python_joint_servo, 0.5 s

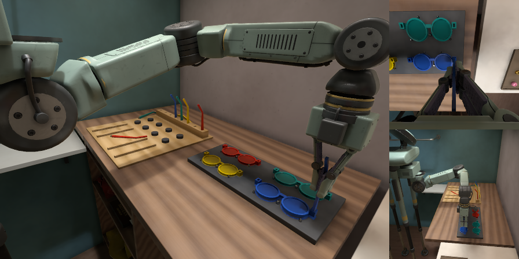R joints -9 107 89 98 72 88 -85, 609 -338 900, -1 0 -100, -6 -100 0, 4. Torso joints 619. Base. Camera 207 -403 1135, 64 67 -37, 73 -68 3
arm.servo_j([-0.163, 1.875, 1.555, 1.717, 1.259, 1.544, -1.491])
arm.gripper.move(0.004)
torso.move(0.619)
base.move(0.000, 0.000, 0.000)

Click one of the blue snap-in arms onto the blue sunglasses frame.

arm.servo_j([-0.161, 1.870, 1.562, 1.719, 1.265, 1.537, -1.500])
arm.gripper.move(0.000)
